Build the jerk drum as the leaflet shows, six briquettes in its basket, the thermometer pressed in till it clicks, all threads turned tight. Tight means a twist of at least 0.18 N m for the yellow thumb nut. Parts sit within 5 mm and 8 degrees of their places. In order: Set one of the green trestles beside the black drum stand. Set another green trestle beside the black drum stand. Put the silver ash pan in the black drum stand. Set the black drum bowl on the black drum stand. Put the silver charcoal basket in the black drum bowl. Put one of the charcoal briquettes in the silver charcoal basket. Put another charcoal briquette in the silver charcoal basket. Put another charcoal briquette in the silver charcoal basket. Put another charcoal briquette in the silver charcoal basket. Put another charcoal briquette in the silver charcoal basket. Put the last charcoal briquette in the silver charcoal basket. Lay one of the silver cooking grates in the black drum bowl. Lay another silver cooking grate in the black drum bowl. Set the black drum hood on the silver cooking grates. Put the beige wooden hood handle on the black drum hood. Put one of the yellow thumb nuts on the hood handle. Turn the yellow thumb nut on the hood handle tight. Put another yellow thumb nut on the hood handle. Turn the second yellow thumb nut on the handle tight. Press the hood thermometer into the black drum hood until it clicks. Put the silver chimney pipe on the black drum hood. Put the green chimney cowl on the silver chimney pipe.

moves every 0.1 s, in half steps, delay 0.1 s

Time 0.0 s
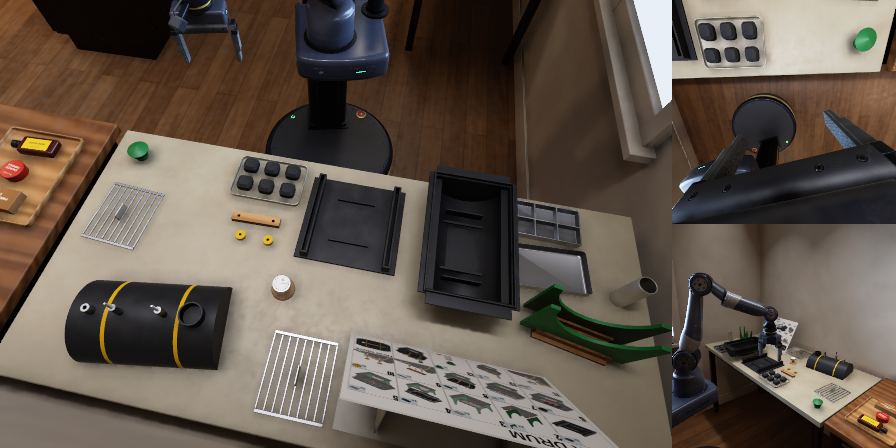C562 R430657439500600500400500493110e481564497

hold
R500494500
R500480500e500482500
R500464502e500464500
R500454502e500456500
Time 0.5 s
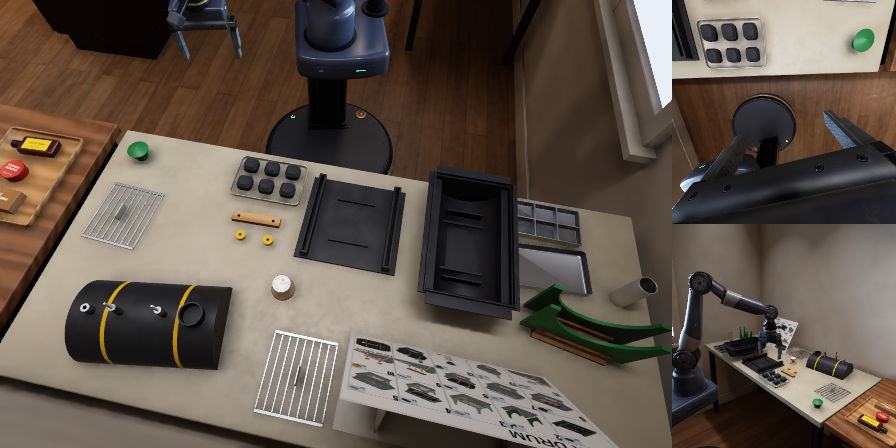C562 R430653439500600500400500493110e481563497

R500456500e500458500
R500462500e500460498
R500476500e498468498
hold
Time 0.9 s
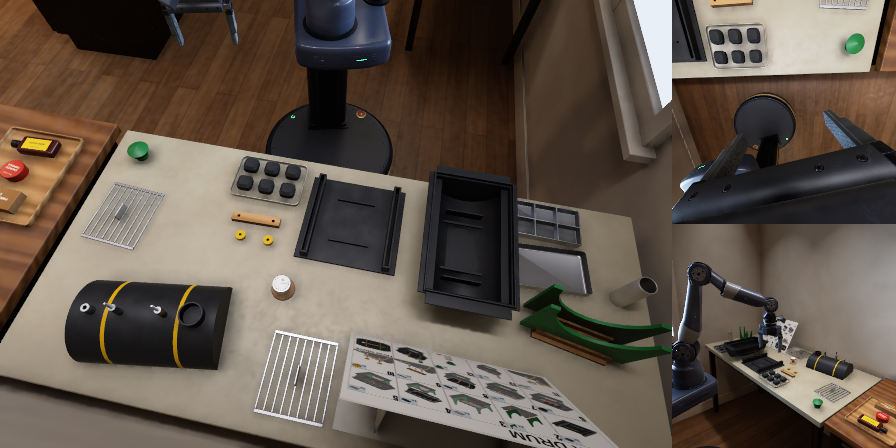C562 R430644439500600500400500493110e481553497

hold
hold
hold
hold
B501501500
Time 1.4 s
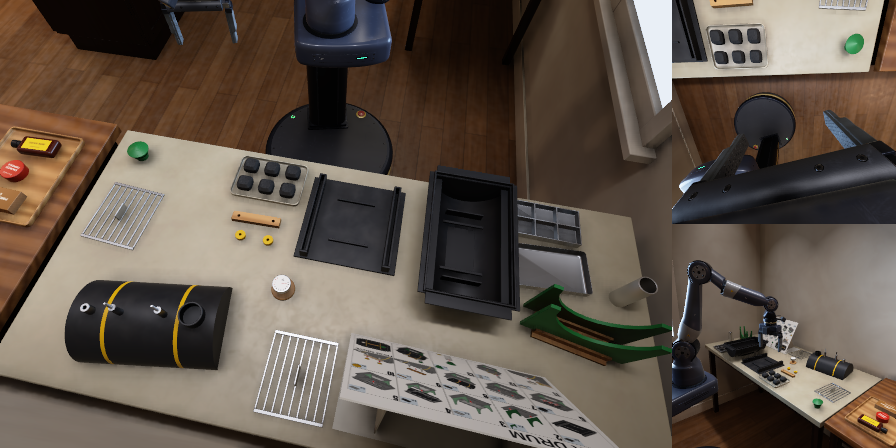C562 R430644439500600500400500493110e481552497

B506505499
B514511498
B522516496
B530522495
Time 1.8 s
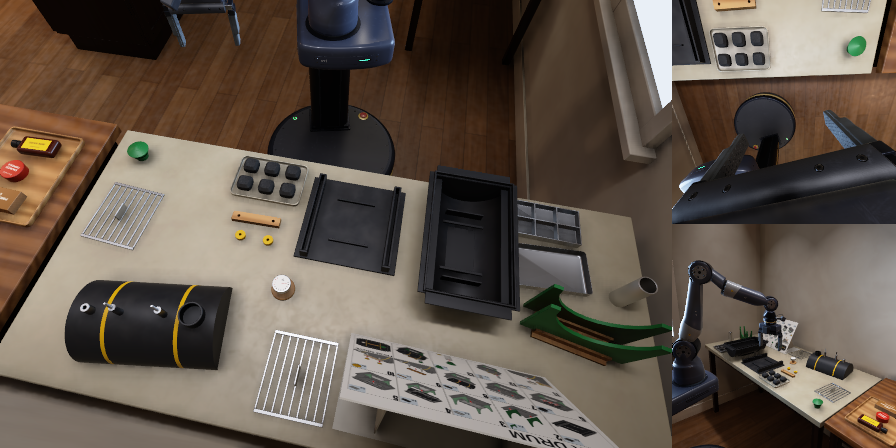C562 R433644435500600500400500494110e483552494

B536527494
B541531494
B545534493
B549537492
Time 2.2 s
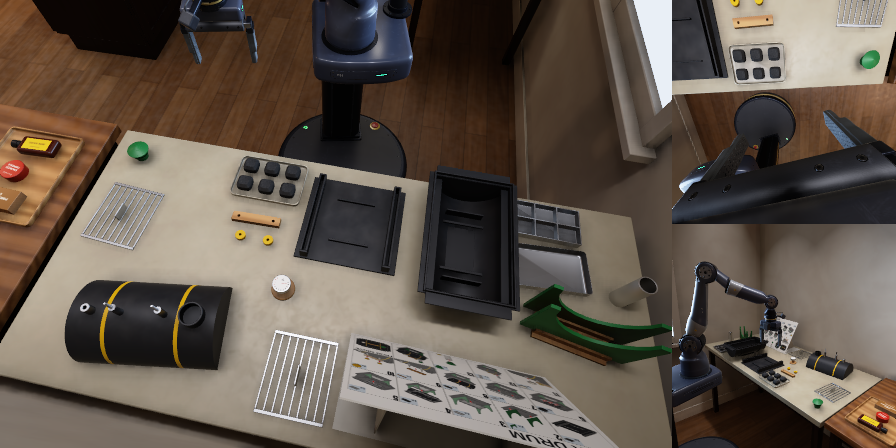C562 R444644421500600500400500495110e495552480

B552539492
B554540492
B554540491
B553539491
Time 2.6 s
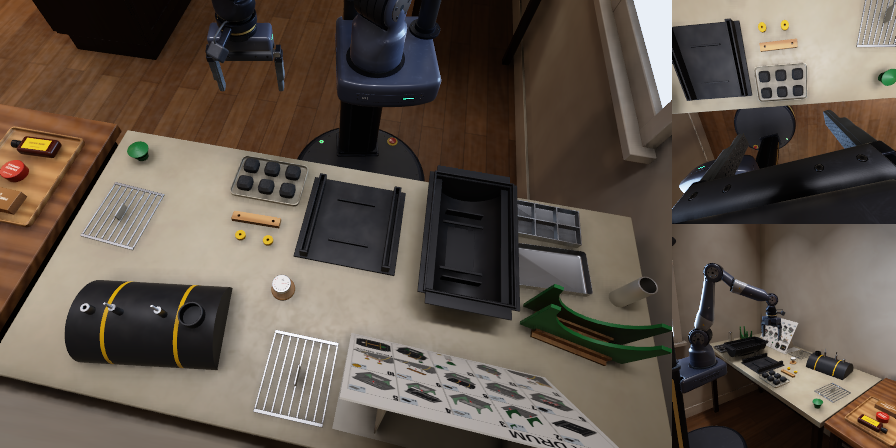C562 R460644400500600500400500498110e512552458

R500498502 B551538492
B549536492
B544533493
B539529494
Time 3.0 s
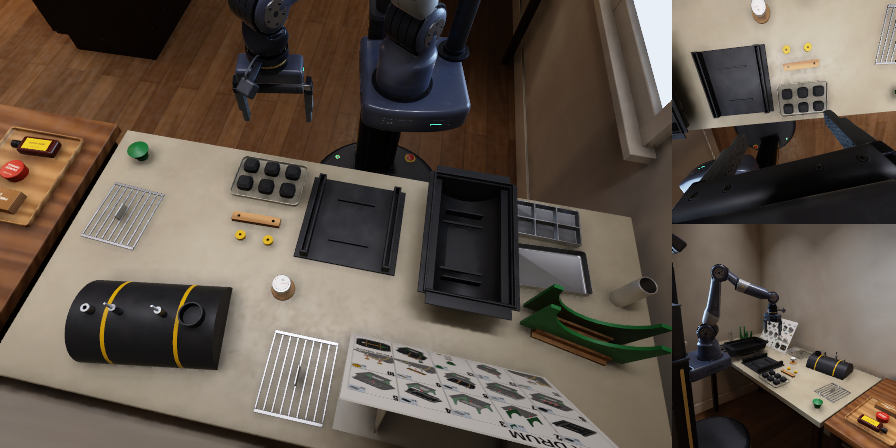C562 R475644379500600500400500501110e528552436

B532524495
B526519496
B518514497
B511509498
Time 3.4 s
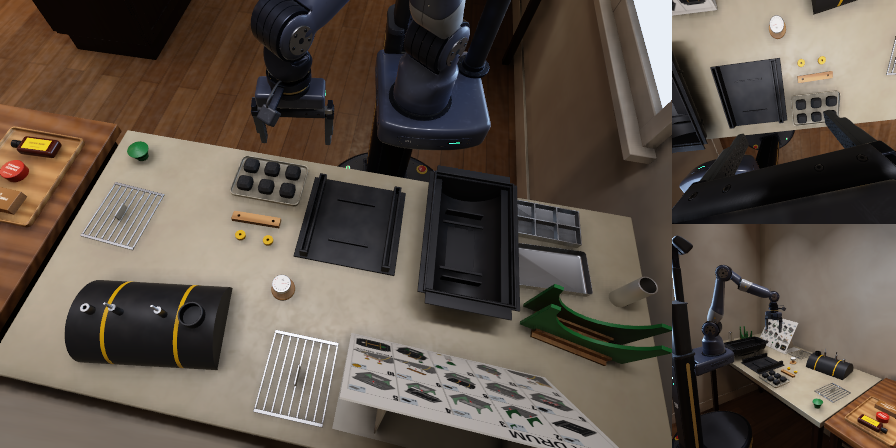C562 R484644367500600500400500502110e539552421

hold
hold
R523498493500494500460
R552498479500488500460
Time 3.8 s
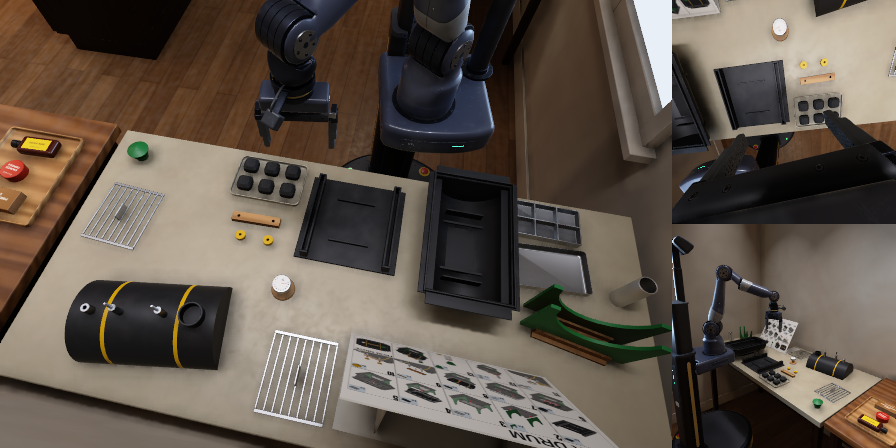C562 R486644365500600500400500500109e542551419

R579502468500482500460
R592506460500478500460
R597508456500476500460
R597510456500476498460
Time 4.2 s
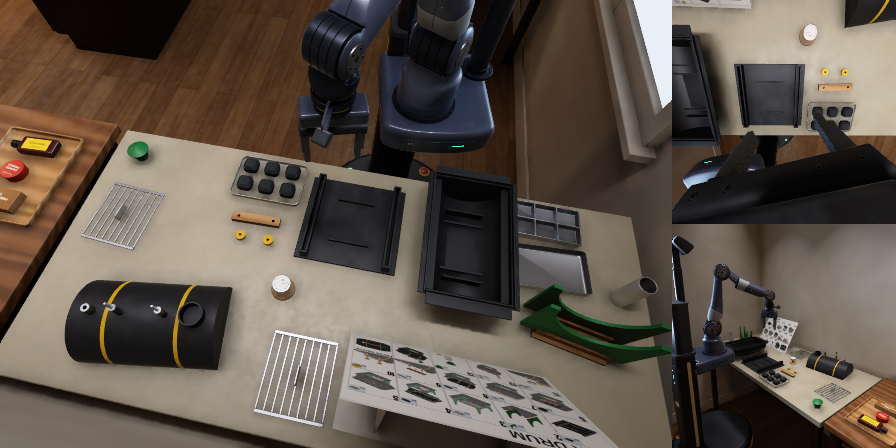C562 R503645358499600500401499487077e547550420

R601508455500472498460
R599504455498470500464
R600500459498466500500
R601496465500464498500
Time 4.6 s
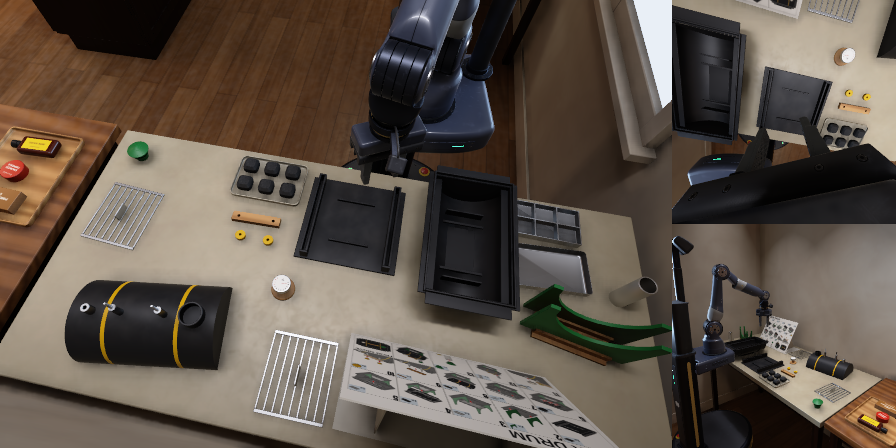C562 R525647348499600500406499466041e552550419

R603496467500464498500
R603498467500464498500
R605504467500466498500
R603512469500470498500
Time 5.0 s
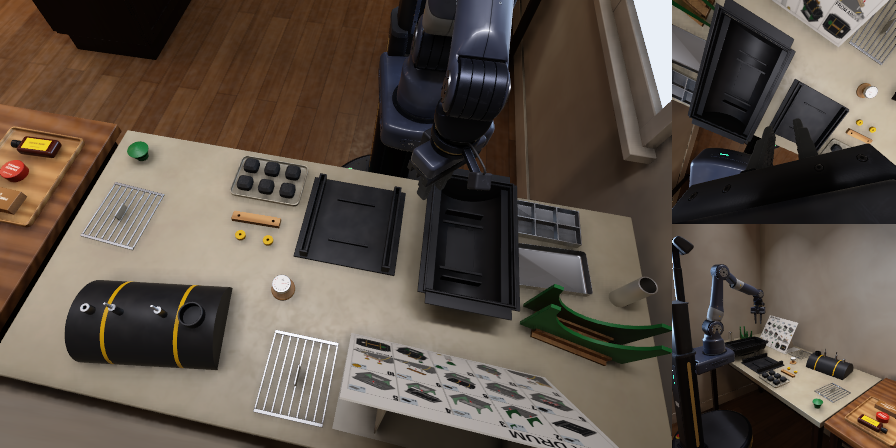C562 R548646341499600500419500442028e556550416

R601520469500474498500
R601524467500476498500
R599528466500478498500
R599530466500480498500
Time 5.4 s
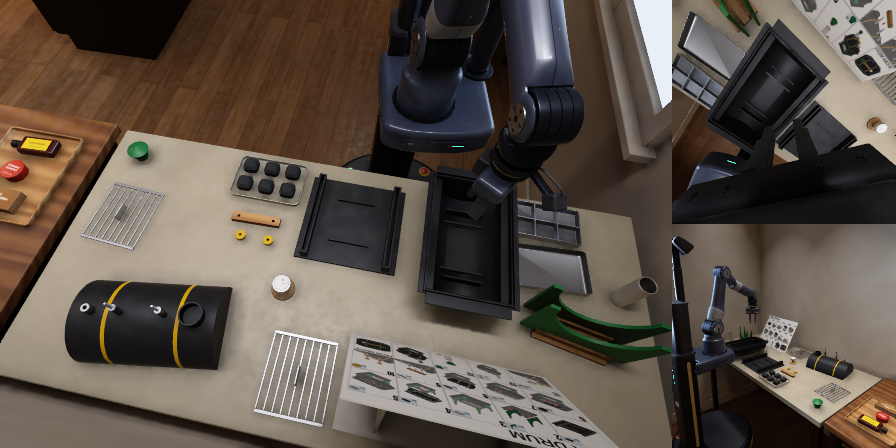C562 R570651334499600501432500427028e561552409

R599534466500482500500
R597536466498482500500
R595538466498482498500
R595538466500484498500
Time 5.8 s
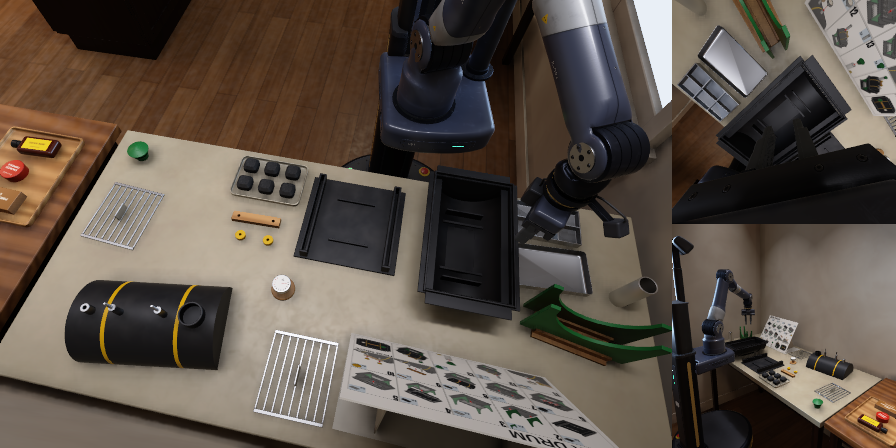C562 R592659326499600500443499418028e569557397

R593540466500486498500
R593542466500486498500
R591542467500484498500
R589544469500486498500
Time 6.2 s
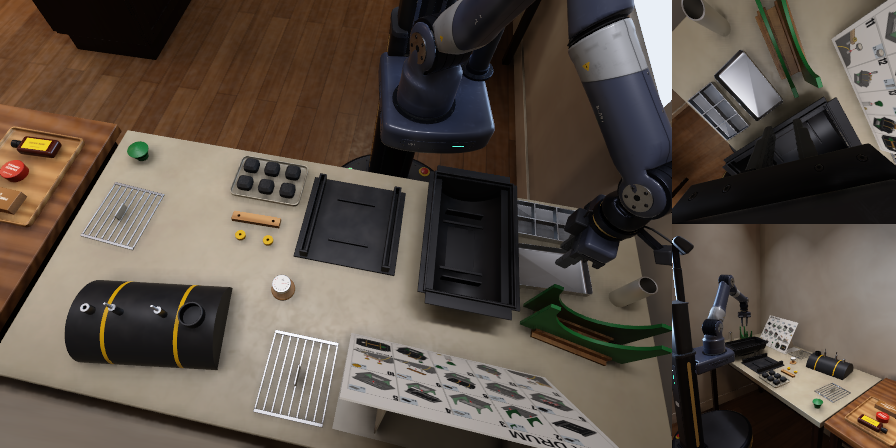C562 R613668318499600501453500412028e580566386

R581544472498488498500
R568542476498490500500
R542530485500492500500
R519518494500496498500
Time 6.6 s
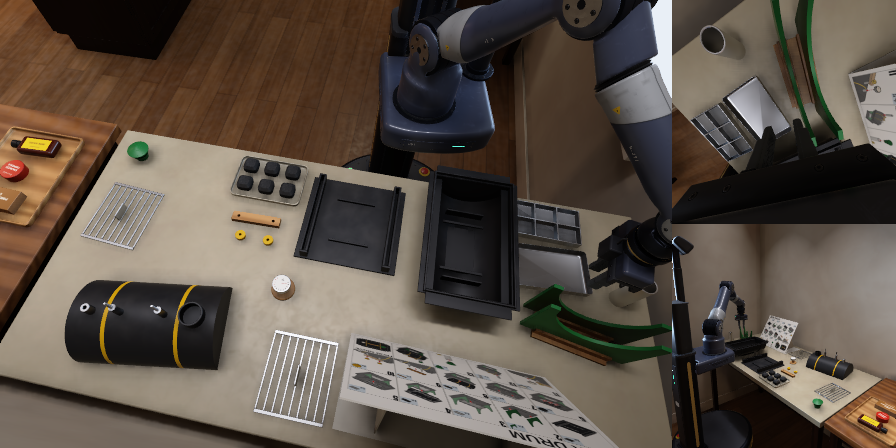C562 R630678312499600500461500408028e592577377

hold
hold
R498498502
hold
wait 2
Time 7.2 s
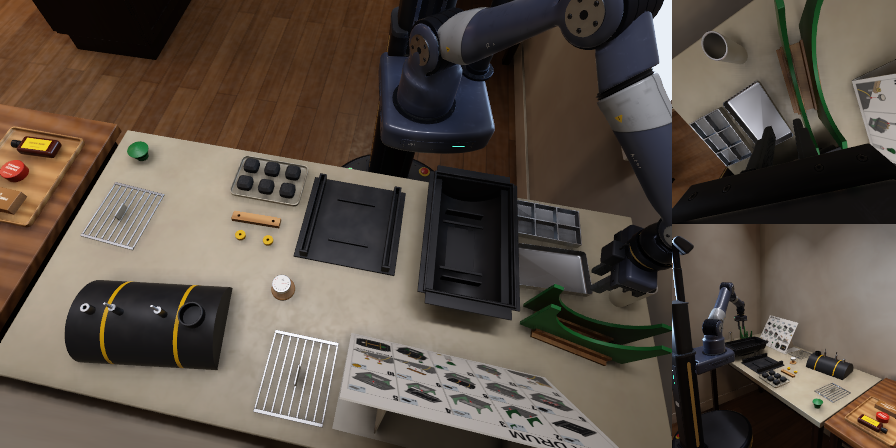C562 R632679312500600500462500408028e593580375

hold
hold
R496496500
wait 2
R498496502
hold
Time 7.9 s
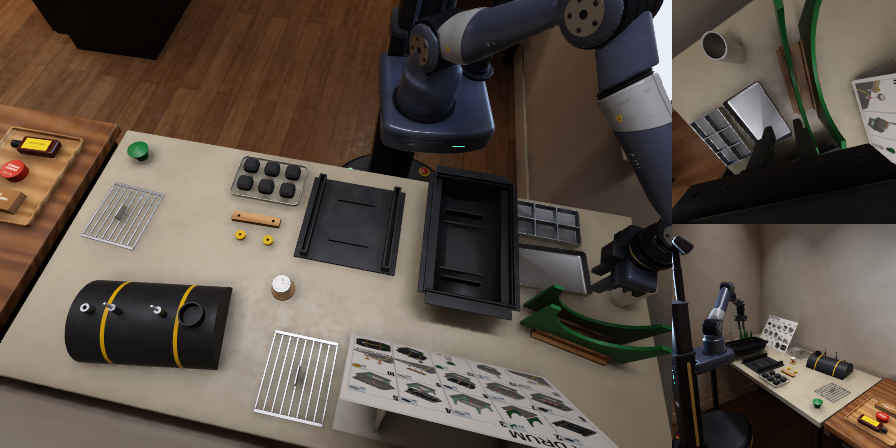C562 R631679311500600500462500408028e593580375

R500500500
R506512485
R512526466
R518540451
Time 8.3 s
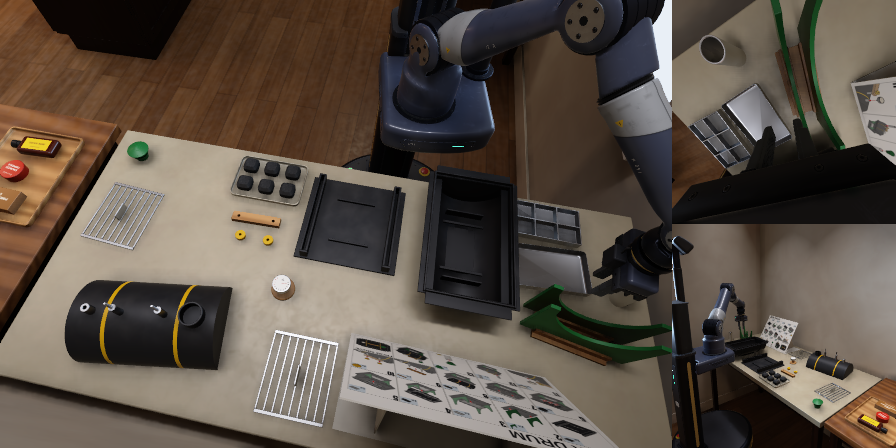C562 R633681309500600500462500408028e594581374

R520548449
R514554466
R504556487
R500554500
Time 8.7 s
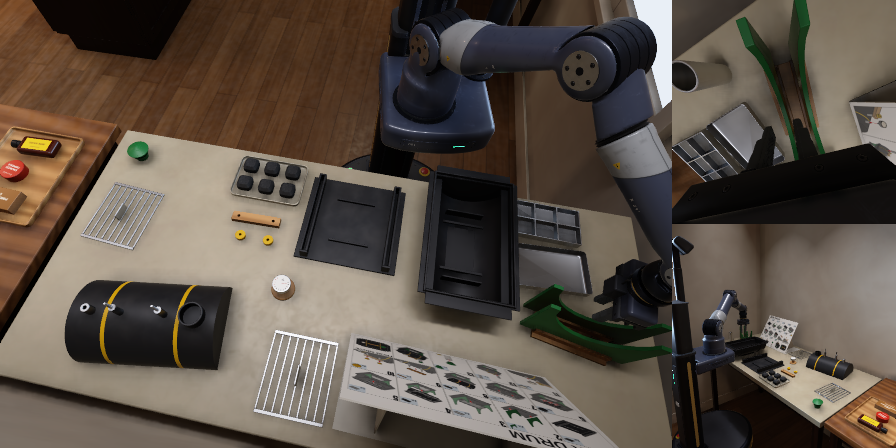C562 R636692300500600501462500408028e598595366

R498554502
R498552502
R498550502
R498534502
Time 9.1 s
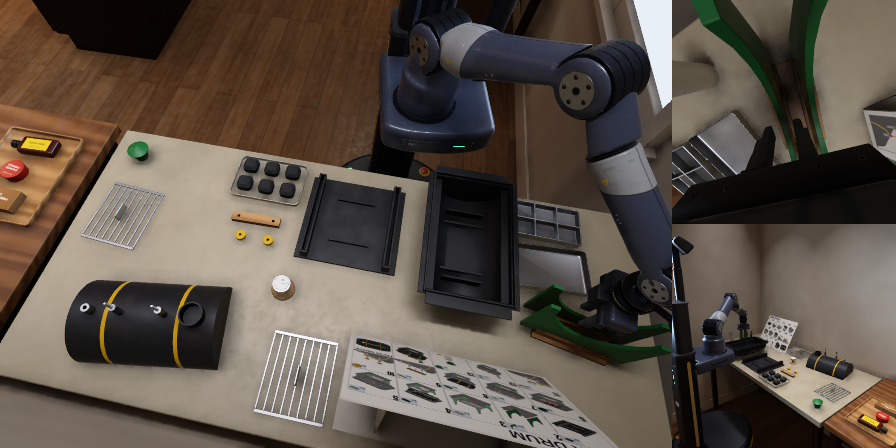C562 R636704300500600500462500408028e599601363

R498516500
hold
hold
hold
